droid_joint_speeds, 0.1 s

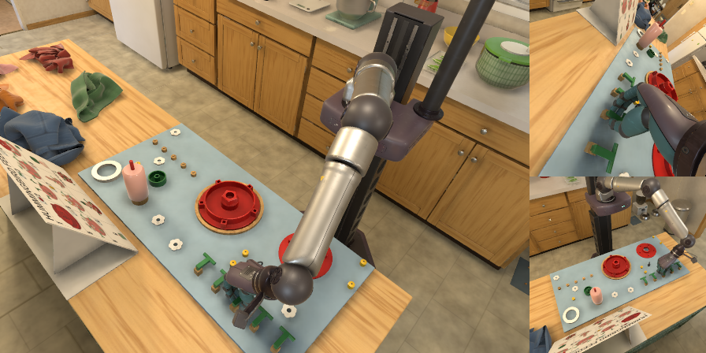R joints -21 78 -11 43 -25 74 121, 683 76 45, 0 0 -100, -6 -100 0, 11, tips 15 32 124, 24 58 125, 7 58 125, -10 40 66, -21 39 59. Torso joints 797. Base. Camera 987 322 843, -58 -41 -71, -64 76 9

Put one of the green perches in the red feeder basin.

[0.00, 0.00, 0.00, 0.00, 0.00, 0.00, 0.00, 1.00, 0.010, 0.069, -0.020, 0.001, -0.031, -0.009, 0.000, -0.022, -0.020, 0.000, -0.001, -0.029, 0.007, 0.000, -0.018, 0.000, 0.000, 0.000, 0.00]
